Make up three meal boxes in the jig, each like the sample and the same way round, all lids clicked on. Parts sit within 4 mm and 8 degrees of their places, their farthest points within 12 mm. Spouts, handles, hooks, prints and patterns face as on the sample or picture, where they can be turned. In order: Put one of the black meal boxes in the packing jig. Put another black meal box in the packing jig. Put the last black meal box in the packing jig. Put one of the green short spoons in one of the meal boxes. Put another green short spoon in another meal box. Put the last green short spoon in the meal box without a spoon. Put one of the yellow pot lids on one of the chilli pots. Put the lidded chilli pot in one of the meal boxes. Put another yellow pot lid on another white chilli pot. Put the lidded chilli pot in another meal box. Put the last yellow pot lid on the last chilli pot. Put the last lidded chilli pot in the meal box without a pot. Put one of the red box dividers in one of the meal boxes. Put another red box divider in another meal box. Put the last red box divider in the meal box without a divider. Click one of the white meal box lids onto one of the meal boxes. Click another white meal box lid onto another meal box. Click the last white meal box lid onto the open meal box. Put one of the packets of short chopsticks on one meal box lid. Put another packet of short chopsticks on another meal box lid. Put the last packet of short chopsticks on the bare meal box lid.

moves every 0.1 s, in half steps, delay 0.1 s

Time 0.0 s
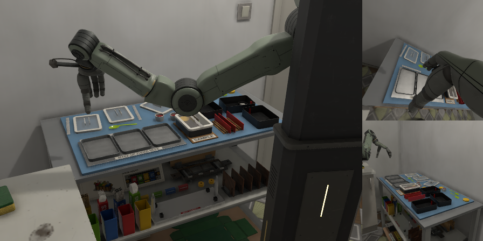C526 R416627545500600500490500599115t519487648i527625649m505626650r484626645e499610517

hold
B500500502
B500500508
B500500517
B500500526
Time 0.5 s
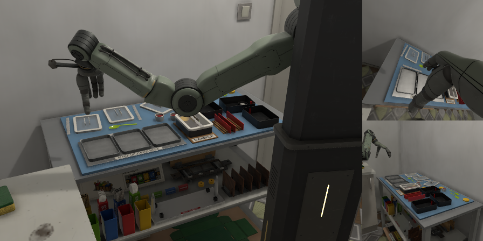C526 R416627543500600500488500599115t519487648i527625649m505626650r484626645e499610516

R500500497 B500500533
B500500540
R500498497 B500500546
B500500552
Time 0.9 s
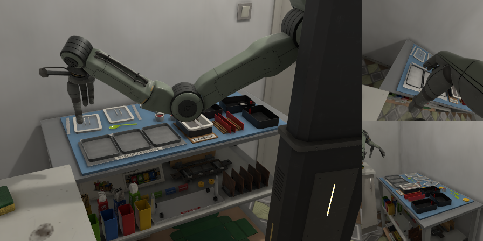C526 R412627523500600500477500597115t519487648i527625649m505626650r484626645e498610507

B500500557
B500500560
R502500499 B500500563
B500500565
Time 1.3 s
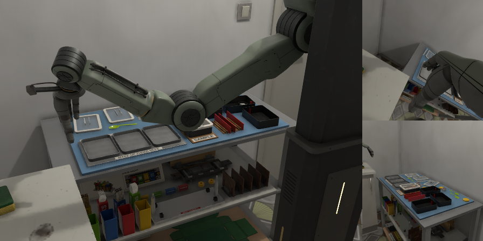C526 R410627492500600500460500592115t519487648i527625649m505626650r484626645e498610491

B500500566
R500500500 B500500565
B500500564
B500500562
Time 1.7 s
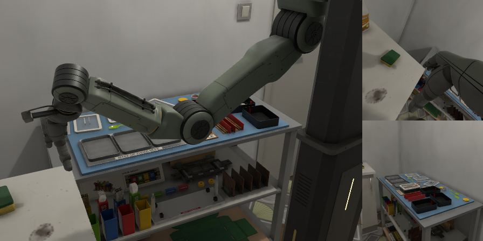C526 R417627451500600500441500581115t519487648i527625649m505626650r484626645e503610469

B500500558
B500500553
B500500548
B500500542
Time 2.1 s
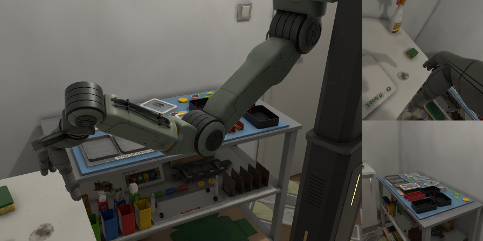C526 R427627423500600500428500570115t519487648i527625649m505626650r484626645e509610455

R500500502 B500500535
B500500528
R499500504 B500500520
B500500511
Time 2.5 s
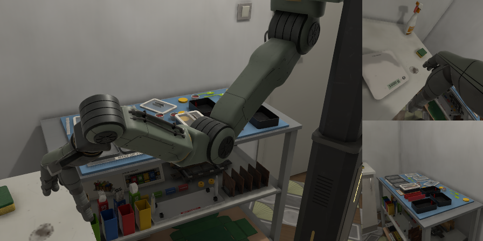C526 R434627410500600500423500563115t519487648i527625649m505626650r484626645e512610449

hold
hold
B500500500
B502500504
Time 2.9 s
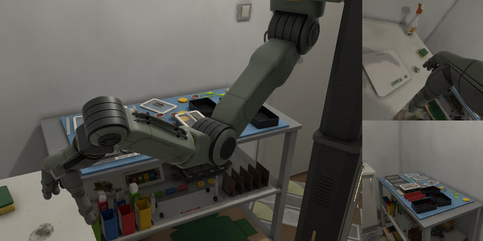C526 R435627409500600500422500562115t519487648i527625649m505626650r484626645e513610448

B505500514
B510500526
R500500498 B515501537
B519501547
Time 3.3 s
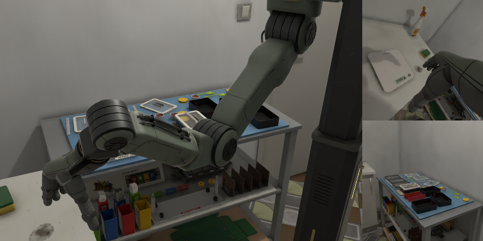C526 R439627400500600500417500557115t519487648i527625649m505626650r484626645e514610445

B522501553
R502500500 B524501557
R502500500 B524501560
B523501559
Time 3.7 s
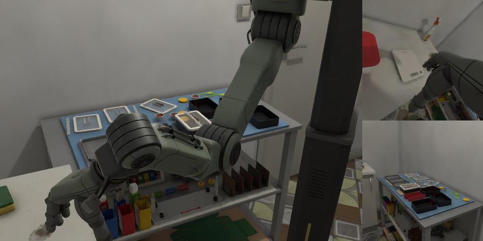C526 R448627383500600500410500544115t519487648i527625649m505626650r484626645e515610440

B522501555
B520501549
B517501541
B512501530
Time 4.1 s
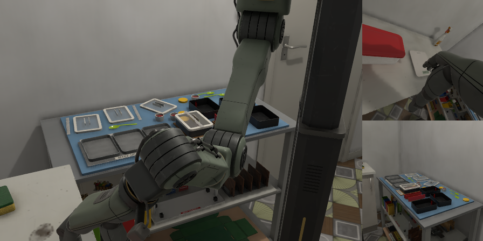C526 R462627366500600500404500527115t519487648i527625649m505626650r484626645e519610433

R499500502 B507500518
R499500502 B503500505
R499498502 B501500493
B500500481
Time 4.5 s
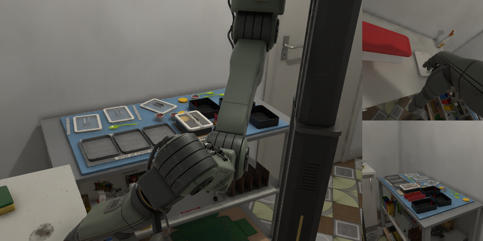C526 R464627363500600500403500524115t519487648i527625649m505626650r484626645e519610432

B499500469
R497500503 B500500459
R497500503 B500500450
B500500444
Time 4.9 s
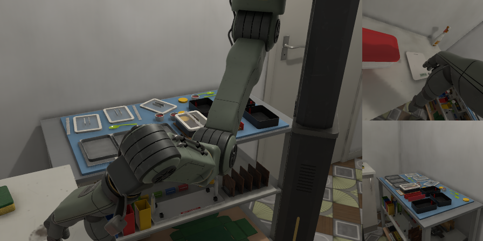C526 R450627375500600500406500534115t519487648i527625649m505626650r484626645e513611436

B500500441
B500500441
B500500442
B500500446
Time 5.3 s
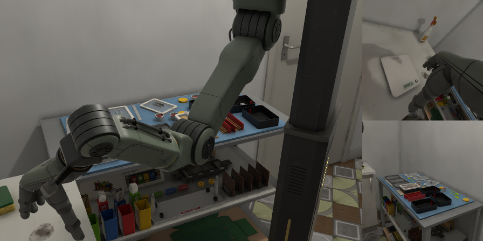C526 R424627402500600500415500552115t519487648i527625649m505626650r484626645e498611450

B500500454
B500500463
B500500473
B500500485
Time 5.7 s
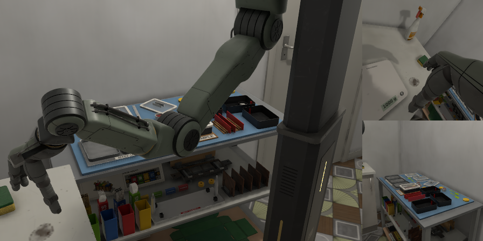C526 R413627418500600500421500561115t519487648i527625649m505626650r484626645e492611457

R501500496
hold
hold
hold
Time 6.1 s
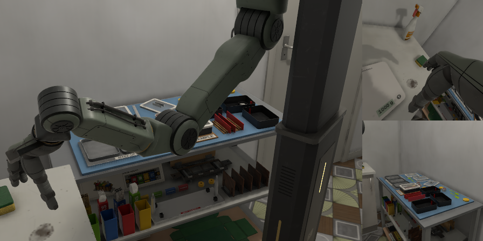C526 R412627420500600500422500563115t519487648i527625649m505626650r484626645e491610459

hold
E499500
E485501
E458502
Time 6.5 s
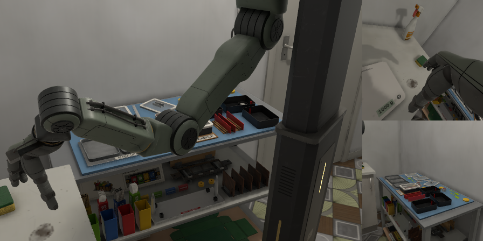C526 R412627420500600500422500563115t519487648i527625649m505626650r484626645e491610459

E424503
E393504
E374505
E368505
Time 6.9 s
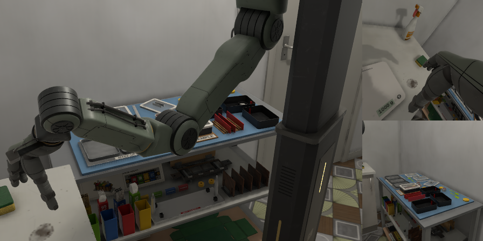C526 R412627420500600500422500563115t519487648i527625649m505626650r484626645e491610459

E379505
E403504
E438502
hold
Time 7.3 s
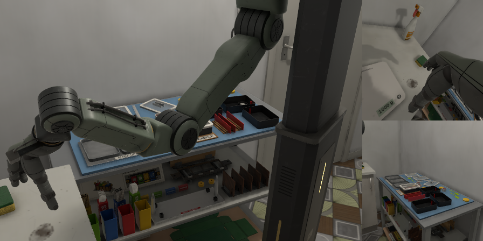C526 R412627420500600500422500563115t519487648i527625649m505626650r484626645e491610459

hold
hold
hold
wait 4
Ri501500500m501500500r500482501
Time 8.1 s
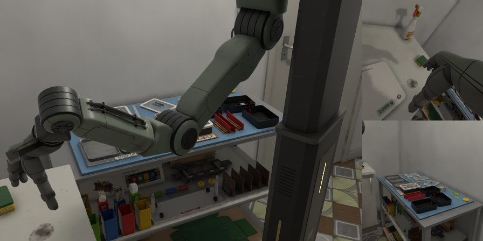C526 R412627420500600500422500563115t519487648i527625649m505626650r484626645e491610459

Ri503500500m502500500r500449490
Rm503500500r502426457
Rr503443438
Rr503475447
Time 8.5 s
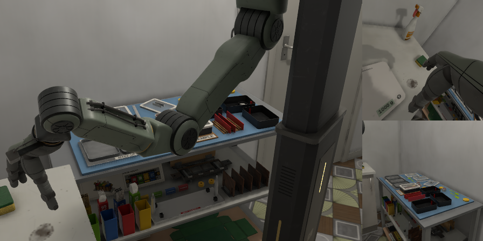C526 R412627420500600500422500563115t519487648i530625649m508626650r485559620e491610459

hold
Rr500501492
Rt500501500i500496501m500499500
R504500514493502508500t500504501i500493501m500496500
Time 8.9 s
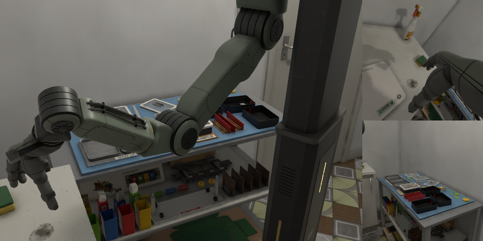C526 R412627420500600500422500563115t520487648i530624649m508626650r487549580e491610459

R508502530487506518500t500507501i500490501m500492500
R511506548484508523500t500510501i501490500m500490500
R513508561482510527500t500511500i501490499m500489500
R517510579484514523500t500511500i500490500m500489500
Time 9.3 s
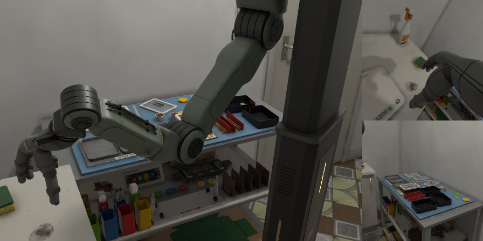C526 R413628427486599490425496566099t520496649i531612650m508617650r486549580e495620464

R517512593487518518500t500511500i500490500m500489500
R517514602488520516500t500511500i500489500m500489500
R518514605489520515500t500511500i500489500m500489500
R518514605493522512500t500511500i500489500m500489500
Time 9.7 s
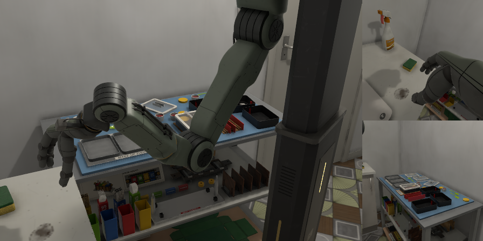C526 R416630448470594483435493576072t520510649i531599650m508603650r486549580e503636478

R516514604495522509500t500510500i500489500m500489500
R516514604496520507500t500510500i500489500m500489500
R515514601499520506500t500509500i500489500m500489500
R515514601499522506500t500509500i500489500m500489500
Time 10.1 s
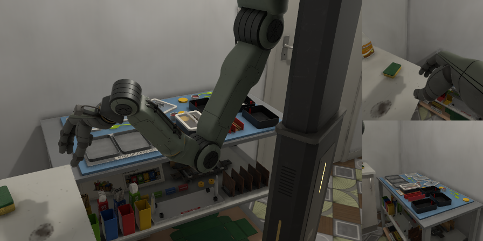C526 R420633473460590484450493586043t520524649i531584650m508587650r486549580e511647493

R517512602499522506500t500510500i500494500m500489500
R517512602501520505500t500510500i500494500m500495500
R515512601501520503500t500510500i500496500m500495500
R513512600502522501500t500504500m500496500
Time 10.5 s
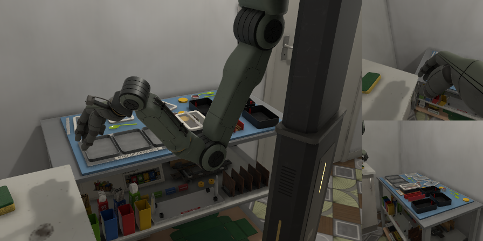C526 R424636496454588489464492593022t520535649i531575650m508578650r486549580e516652504

R512514602503522499500m500499500
R515514601503522499500t500503499i500498499m500497499r500500499
R515512601503522499500t500502500i500500499m500499500
R513510600503520495500i500501500
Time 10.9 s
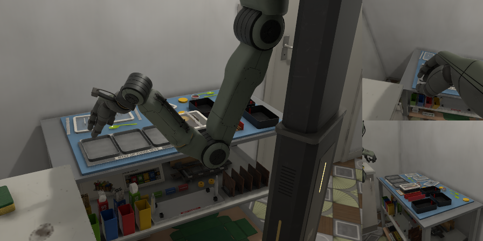C526 R427638519453588498480491598016t520538648i531573649m508574650r486549579e520654511

R512510599503520490500i500501500
R513512600502522492500i500500501r500500501
R516512600503522495500
R522512601503522495500
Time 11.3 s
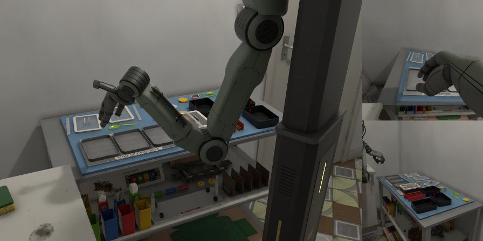C526 R430641542458591506494491599016t520539649i531574650m508574650r486549580e520655518

R526512598502522497500
R532512597502522497500
R535512595503522495500
R541512593503522495500
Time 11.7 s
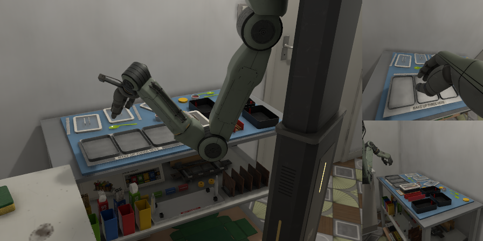C526 R436643561462592512508491599016t520539649i531573650m508574650r486549580e521655522

R546512592502522497500
R553512588500522496500
R556512583500522496500
R560512579501522494500
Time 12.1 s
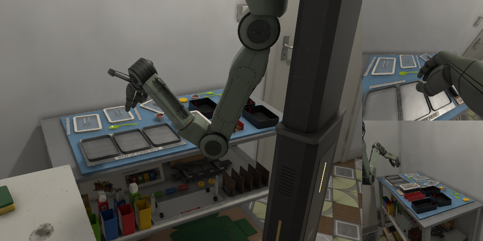C526 R447646581467593517524490597016t520539649i531573650m508574650r486549580e524656527

R566512578501522494500
R571510573500520496500
R575510569500520496500
R577510566500520496500
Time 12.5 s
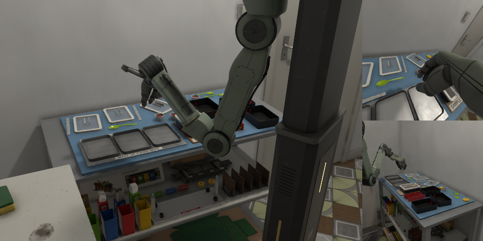C526 R463649598473594521538490592016t520539649i531573650m508574650r486549580e528657531

R579510562500520493500
R583512560498520492500
R583512560496520491500
R584510558494520490500
